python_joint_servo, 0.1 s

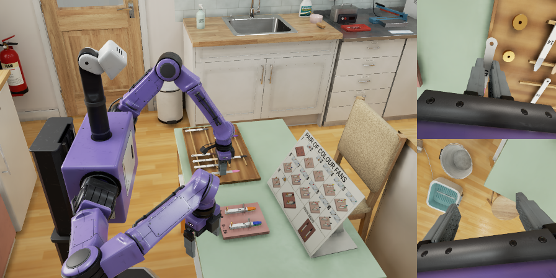R joints 152 78 48 125 -27 -123 129, 383 -317 1052, 0 0 -100, 68 74 0, 94. L joints 143 2 6 110 1 -40 30, 475 219 877, 0 1 -100, -15 99 1, 13. Torso joints 716. Base. Camera 372 -1056 1910, 3 83 -56, 100 -3 1
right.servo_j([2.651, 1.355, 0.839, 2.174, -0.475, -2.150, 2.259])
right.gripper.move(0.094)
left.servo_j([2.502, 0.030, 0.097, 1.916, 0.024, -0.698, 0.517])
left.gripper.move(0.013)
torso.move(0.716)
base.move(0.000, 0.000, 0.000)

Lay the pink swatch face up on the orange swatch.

right.servo_j([2.652, 1.355, 0.840, 2.174, -0.474, -2.150, 2.258])
left.servo_j([2.447, -0.078, 0.193, 1.795, 0.091, -0.759, 0.625])
left.gripper.move(0.000)
